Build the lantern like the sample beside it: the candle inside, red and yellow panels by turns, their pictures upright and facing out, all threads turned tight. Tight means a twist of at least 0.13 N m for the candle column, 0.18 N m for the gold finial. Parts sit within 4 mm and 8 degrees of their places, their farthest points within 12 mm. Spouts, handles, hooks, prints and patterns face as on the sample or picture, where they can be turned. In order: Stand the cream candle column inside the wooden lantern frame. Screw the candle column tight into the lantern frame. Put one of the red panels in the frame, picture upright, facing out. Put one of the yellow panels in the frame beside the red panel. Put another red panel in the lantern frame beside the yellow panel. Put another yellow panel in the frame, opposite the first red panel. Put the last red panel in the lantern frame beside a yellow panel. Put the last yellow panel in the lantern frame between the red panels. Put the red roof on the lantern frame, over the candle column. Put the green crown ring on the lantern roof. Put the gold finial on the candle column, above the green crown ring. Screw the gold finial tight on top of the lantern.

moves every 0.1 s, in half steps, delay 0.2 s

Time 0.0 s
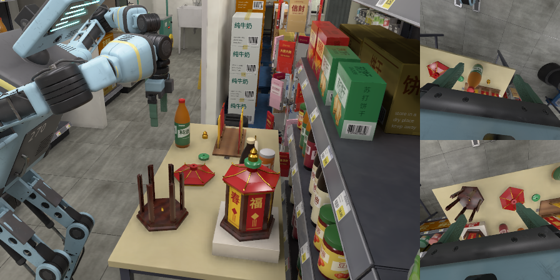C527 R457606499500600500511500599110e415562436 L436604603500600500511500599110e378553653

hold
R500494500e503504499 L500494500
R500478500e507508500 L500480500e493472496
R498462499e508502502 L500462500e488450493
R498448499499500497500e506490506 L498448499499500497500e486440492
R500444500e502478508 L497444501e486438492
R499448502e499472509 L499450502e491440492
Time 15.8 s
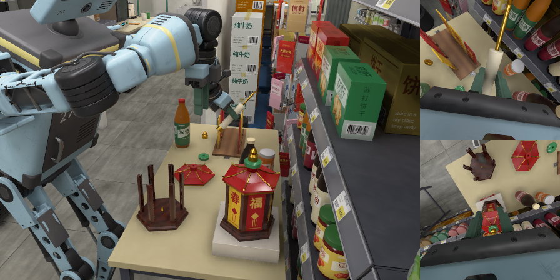C527 R490585463500600500530500595034e436552412 L518623543559574531546500411024e480562601

R484526558500450500500e506490520 L445530420505554461500e520534428
R481538566500442500500 L442532418500554461500e519540423
R481544570500438500500 L442530418496554460500e511556427
R481544570500438500500 L440530417494554459500e503584448
R478548571502438501500 L437532418489554461500e494600468
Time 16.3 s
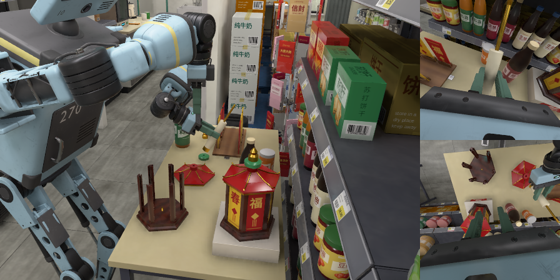C527 R487589475500600500493500600034e438549417 L504631522589545498498500400024e486570583

R479554569502438501500 L436534420485552463500e485602482
R482552561500446500500 L441530427485546467500e480588490
R485552547500458500500 L450528440486540473500e479574499
R492544528500474500500 L465524460488528481500e484552504
R497530512 L481520477493518489500e488534504
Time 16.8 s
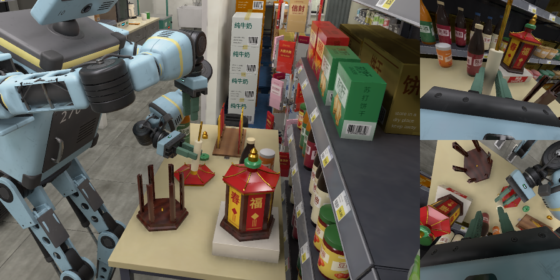C527 R481603493499600500441500581034e443557426 L488640501588511454453499412024e485593574

R498512503501498498500 L493510489
hold
R500500500
hold
hold
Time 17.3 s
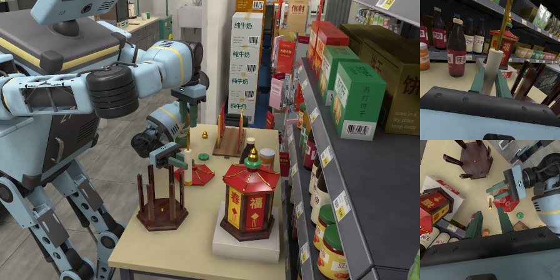C527 R480609497500600500432500573034e444560428 L482644495581500441441500419024e482602574

hold
R498508499
R498520499
R498538499501500503500
R498550499
R500554500
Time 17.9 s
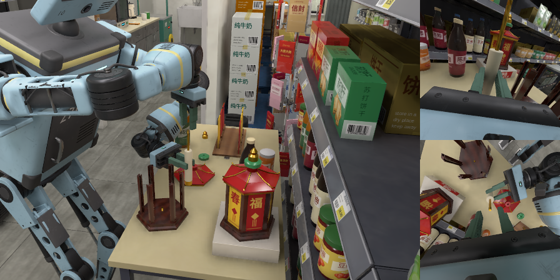C527 R480612497500600500432500573034e444562428 L482644495581500441441500419024e482602574

R500548500
R500536500
R500522500
R500510500
hold
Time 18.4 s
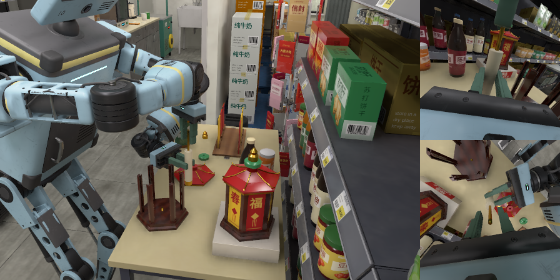C527 R479624497499600501432499573034e444568428 L482644495581500441441500419024e482602574

R500500500
hold
R500500500500500500466
hold
hold
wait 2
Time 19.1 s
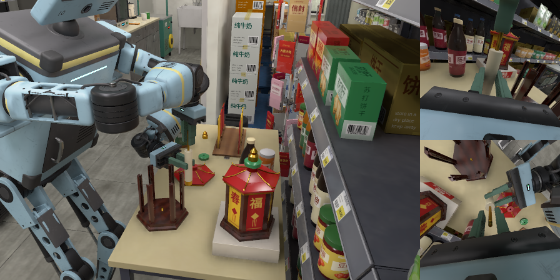C527 R479625497499600501432499573015e444569428 L482644495581500441441500419024e482602574

hold
hold
hold
L500500500500500500522
hold
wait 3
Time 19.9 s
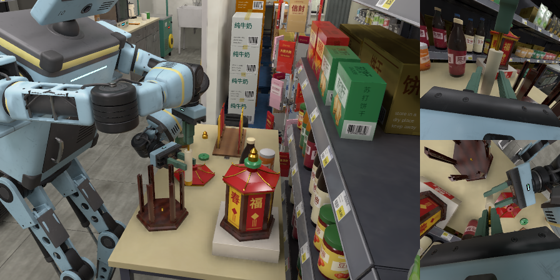C527 R479625497499600501432499573006e444569428 L483644495581500441441500419042e482601574

hold
L492500505
R500498500 L483500513e490516520
R500490500 L468500525e481534540
R500476500 L455500536e472544553
R498454499 L448500539e465548558
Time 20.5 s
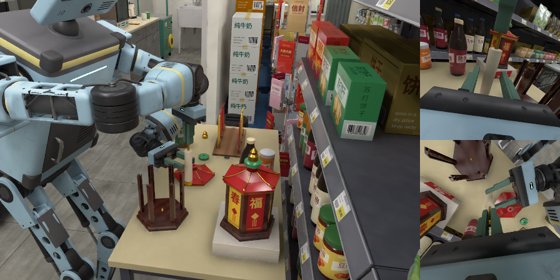C527 R479625497499600501432499573006e444569428 L480644497581500441441500419046e481603576

R496432495 L449498537e461544556
R491412488500496500500 L462500528e469534544
R486400477500494500500 L477500519e479522527
R474400461500492500500 L489498507
R462416442498488499500
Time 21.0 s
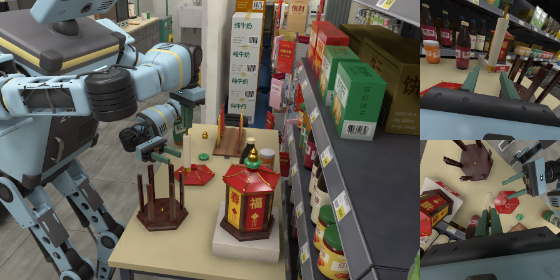C527 R478608495499600501431499572006e443562426 L468644506581501441441500419046e473614590

R452446424498482499500
R445482413500480500500
R446528419499482502500
R454566430499484502500e461540425
R468594453499488502500e472552446 L502502501
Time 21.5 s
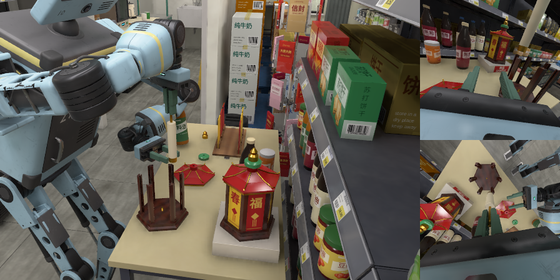C527 R467594477500600501422500562006e436554410 L467644506581500441441500419046e472615591

R482604473500492500500e481556463
R489596487
R494576494
R498554499
R500532500
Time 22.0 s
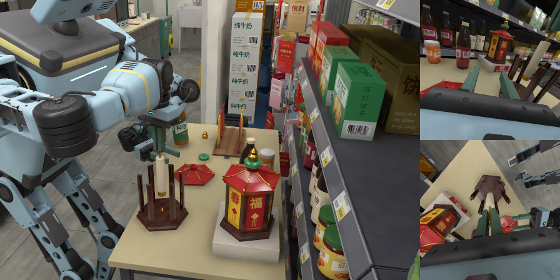C527 R461617467500600500417500556006e429567397 L468644506581500441441500419046e472615591

R500514500
hold
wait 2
R502500501
R502504501
R501506503
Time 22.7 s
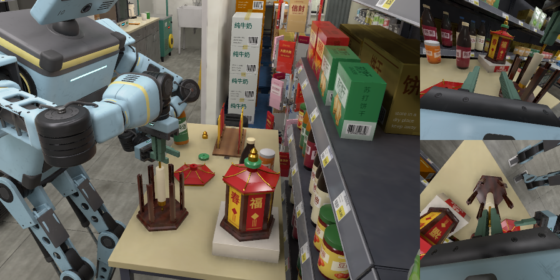C527 R460624467500600500417500556006e429572396 L468644506581500441441500419046e472615591

R499508502
R500510500
R500510500
R500510500
R500508500
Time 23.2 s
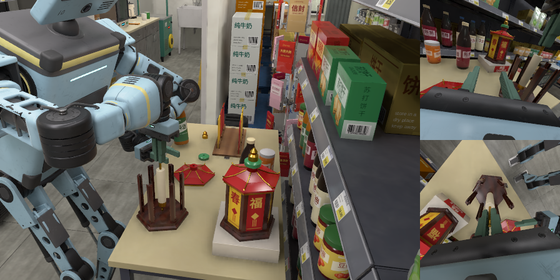C527 R461626467500600500417500556006e429573397 L468644506581500441441500419046e472615591

R500508500
R500510500
R500510500
R500508500
R500506500
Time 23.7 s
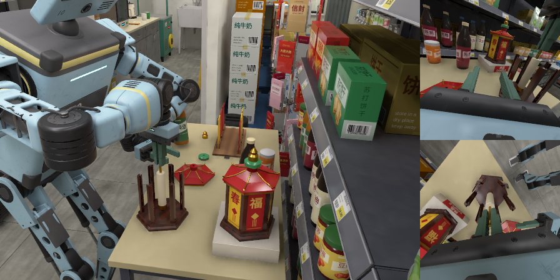C527 R461628467500600500417500556006e429574397 L468644506581500441441500419046e472615591

hold
hold
hold
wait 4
R500500500500530500500
R500502500500560500500
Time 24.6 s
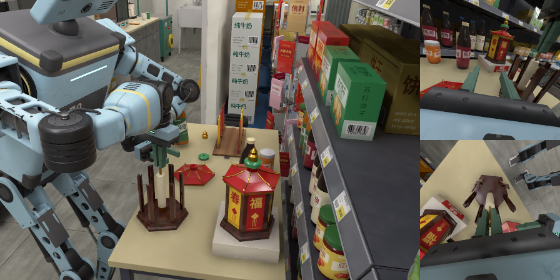C527 R461630467499600500417500556006e429575397 L468644506581500441441500419046e472615591

R500502500500586500500
R500502500500602500500
R500502500500608500500
R500502500500608500500e500500500
R500502500500610500500
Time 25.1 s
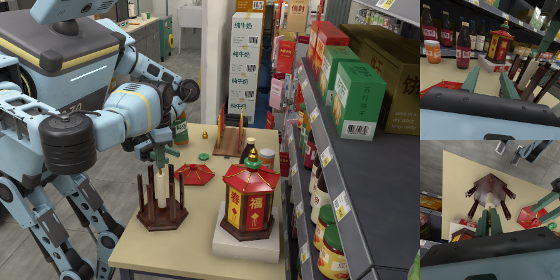C527 R461630468499600500471500596006e429576397 L468644506581500441441500419046e472615591

R500502500500610500500
R500502500500610500500
R500502500500610500500
R500502500500610500500
R500502500500610500500e500500500
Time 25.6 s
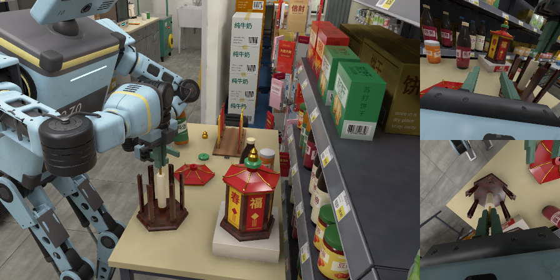C527 R461630467499600500565500576006e429577397 L467644506581500441441500419046e472615591

R500502500500610500500
R500502500499610502500
R500502500499610502500
R500502500499610502500
R500502500499610502500
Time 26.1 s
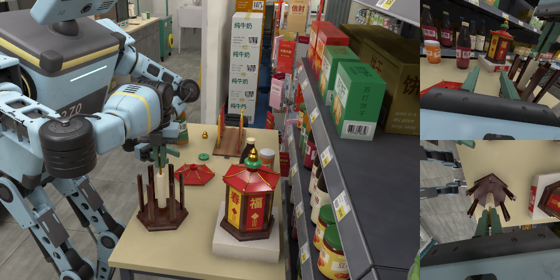C527 R461630468499600501599501485006e429578397 L467644506581500441441500419046e472615591

R500502500499610502500e501500503
R500502500499610502500
R500504500499610502500
R500504500499610502500
R500504500499610502500
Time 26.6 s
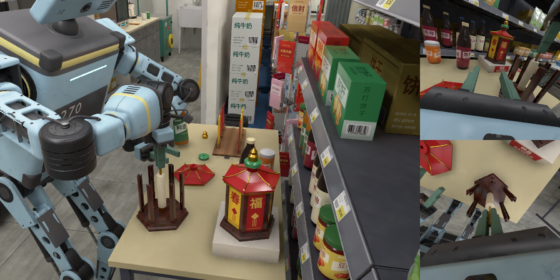C527 R461630468500600501539501408006e428579397 L468644506581500441441500419046e472615591

R500504500499610502500
R500504500499610502500e502502501
R500504500499610502500
R500504500499610502500
R500504500500610500500
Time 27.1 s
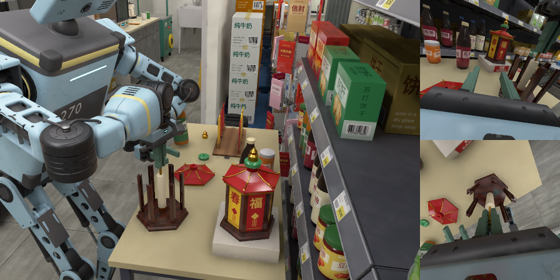C527 R461630468500600500443500418006e429580397 L467644506581500441441500419046e471615591

R500504500500608500500
R500504500500594500500
R500504500500576500500e500502500
R500504500500544500500
hold
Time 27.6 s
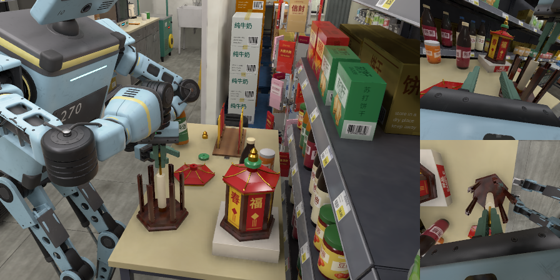C527 R461630468500600500400500497006e429583397 L467644506581500441441500419046e472615591

hold
hold
R500500500500500500500
hold
hold
hold
R500500500500500500528
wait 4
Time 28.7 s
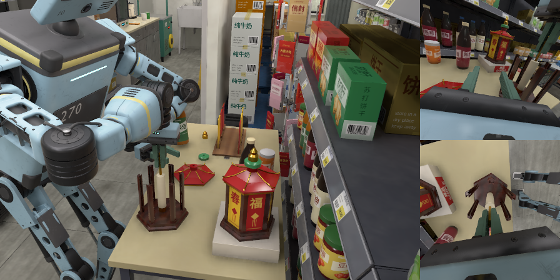C527 R461630468500600500401500511006e429582397 L468644506581500441441500419046e472615591

hold
hold
hold
R500502500500488500500
R500504500499462502500
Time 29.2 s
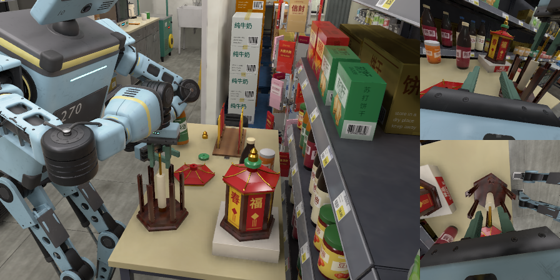C527 R461630468500600500401500511034e429582397 L468644506581500441441500419046e472615591

R500504500499432502500
R500504500502408501500
R500506500502396501500
R500508500500390500500
R500506500500388500500
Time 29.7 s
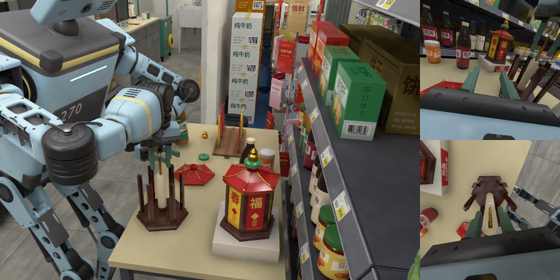C527 R461631467499600500410499457034e429582397 L468644506581500441441500419046e472615591

R500506500502388501500
R500506500502390501500e499490497
R500506500500390500500
R500506500501390498500
R497506501502388501500
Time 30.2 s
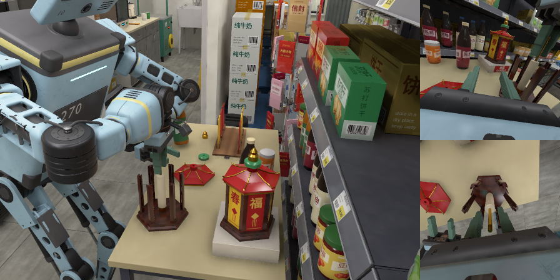C527 R461633467499600500489500401034e429581397 L468644506581500441441500419046e472615591

R498506499502388501500
R502506501500390500500
R502506501500390500500
R500506500502390501500
R498506499502390501500e499492497
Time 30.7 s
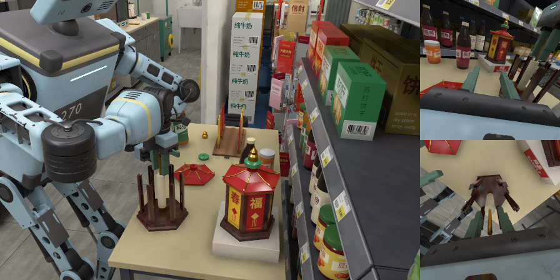C527 R461634468499600500579501439034e429580397 L468644506581500441441500419046e472615591

R500506500500388500500
R500506500500388500500
R500506500502390501500
R500506500502390501500
R500506500500390500500
